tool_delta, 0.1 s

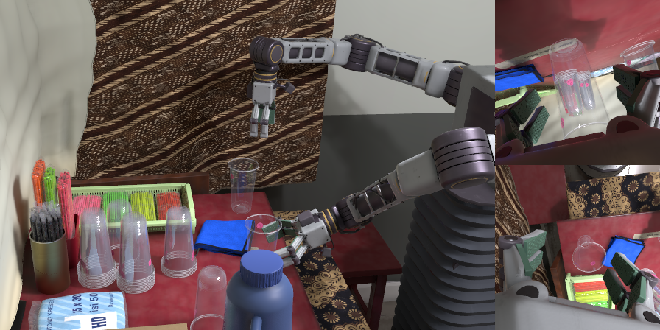R 75 672 1656, 1 100 0, -21 0 -98, 100. L 95 848 1289, -90 42 -15, 16 0 -99, 108. Camera 930, 2 43 90, 100 -4 0

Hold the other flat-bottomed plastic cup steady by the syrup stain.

R500500500500500500500 L500500459500500500500
